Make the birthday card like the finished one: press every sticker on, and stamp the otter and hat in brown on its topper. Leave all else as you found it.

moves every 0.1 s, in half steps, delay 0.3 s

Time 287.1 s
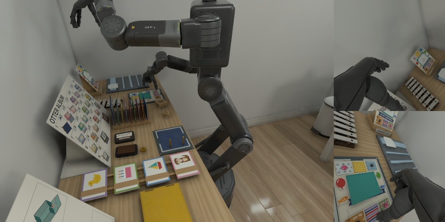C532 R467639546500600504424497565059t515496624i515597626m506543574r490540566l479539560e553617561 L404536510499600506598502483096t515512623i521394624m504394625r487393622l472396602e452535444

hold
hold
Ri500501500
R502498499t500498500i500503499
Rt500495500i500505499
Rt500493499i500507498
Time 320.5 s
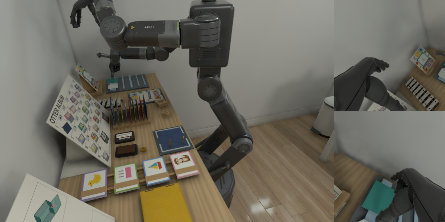C532 R394637595481598496476500597069t515489623i515603625m507544574r490540566l479539559e489590570 L404536510499600505598502483096t515512623i521394624m504394625r487393622l472396602e452535444

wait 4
R504498495500498500500t500502501i500499500
R516500487502494499500t500511502i500494501
R534502473501488497500t501515501i500489501
R556504455501478497500t501512501i500492500
R573506442501466497500t500506499e581556525
R586510435502454495500t500503497i500494491
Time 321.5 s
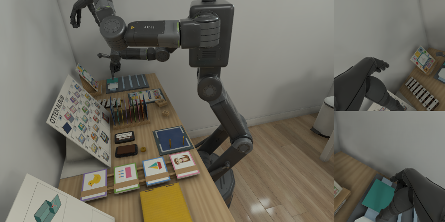C532 R396638593482598495472500596057t515497626i515595627m507544574r490540566l479539559e492593571 L404536510499600505598502483096t515512623i521394624m504394625r487393622l472396602e452535444

R591510428503444494500t500507491i500492486
R592510425505438493500t501511483i501490483
R590510426505434493500t500509484i501490489
R590510426505432493500t500509490i501489495e583508551
R589510429506434495500t501511496i501490499e575498553
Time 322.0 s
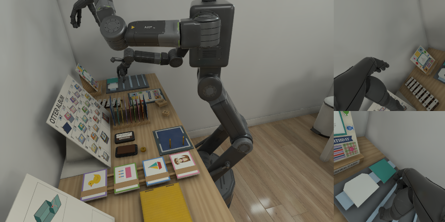C532 R417640577489599492437499578036t516511617i515580613m507544574r490540566l479539559e515605578 L404536510499600506598502482096t515512623i521394624m504394625r487393622l472396602e452535444

R590512426506432495500t501511499i501492500
R590512426507434496500t501510500
R592510425507436496500i501496500
R592510425508438498500t500499500i500498499
R588510427506446499500t500501498i501490497m500500498r500500498l500500499
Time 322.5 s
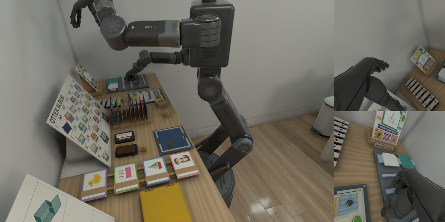C532 R440643559498600495405499530014t517527606i517566608m507544574r490540566l479539559e534605590 L404536510499600505598502482096t515512623i521394624m504394625r487393622l472396602e452535444

R584510431504456500500t500499500i500499500m499500500r500500501l500500501
R568508444502468499500t500501499i500498500r500500501l500500501
R552506457502478499500t500502501i499504502m500500501r500500501l500500501
R528502476i500502501
hold
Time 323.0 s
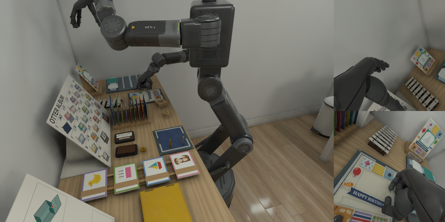C532 R461646542500600500401500487009t517528606i518561607m506544574r490540566l479539560e546603596 L404536510499600505598502483096t515512623i521394624m504394625r487393622l472396602e452535444

R502498499500500500500
hold
hold
hold
R503512492
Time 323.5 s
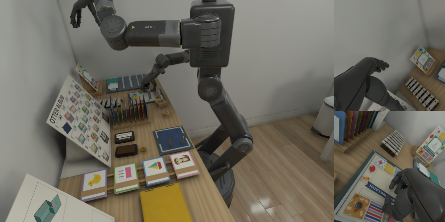C532 R465647539500600500401500483008t517531607i518563608m506544574r490540566l479539560e547602596 L404536510499600505598502483096t515512623i521394624m504394625r487393622l472396602e452535444

R504526487
R505528488500502500500
R502518495
R501510497
R502506499
hold
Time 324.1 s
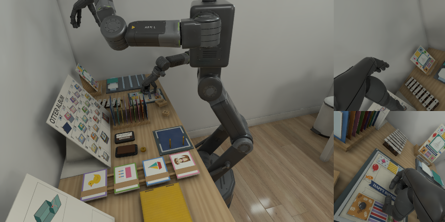C532 R465651538500600500401500484008t517531607i518563608m506544574r490540566l479539560e548604594 L404536510499600505598502483096t515512623i521394624m504394625r487393622l472396602e452535444

hold
Rt501502500i500498500
Rt500505500i500495500
hold
Ri500496501
Rt500498499i500500501
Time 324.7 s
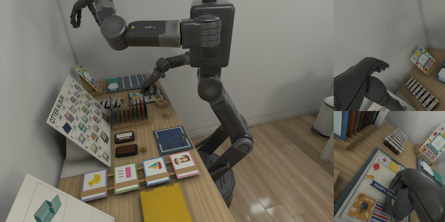C532 R465652538499600500401499484006t517532606i518562607m506544574r490540566l479539560e549604594 L404536510499600505598502483096t515512623i521394624m504394625r487393622l472396602e452535444

R502502499t501500499i501498499r500500499l500500499
Rt501503497i501496497m500500497r500500497l501500497
Rt501505497i501495497
Rm500500497r500500497l501501497
R506500499t500506498i500494498m500500497r500500497l501500497
R509500500i501494498m500500497r500500497
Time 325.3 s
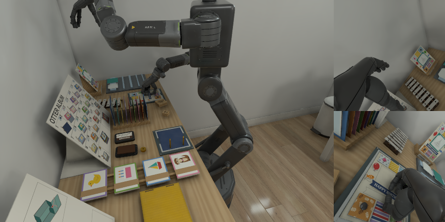C532 R465652538499600500401499484003t518533606i519559607m506544572r490540565l479539558e549604594 L404536510499600505598502483096t515512623i521394624m504394625r487393622l472396602e452535444

R509500500m500500497r500500497l500500498
R509502500
R509502500m500500497r500501497l500500498
hold
Rm500500497r500501498l500501498
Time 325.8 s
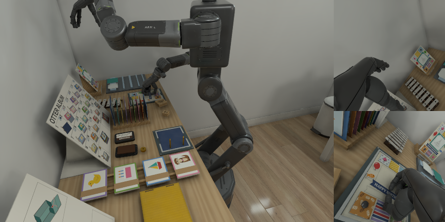C532 R466652538499600500401499484003t518534606i519559608m507544568r490540560l479540554e550604594 L404536510499600505598502483096t515512623i521394624m504394625r487393622l472396602e452535444

hold
Rt500504497m500501498r500501498
hold
R509500500r499501499l500501499
R512498501
R511496499r499502499
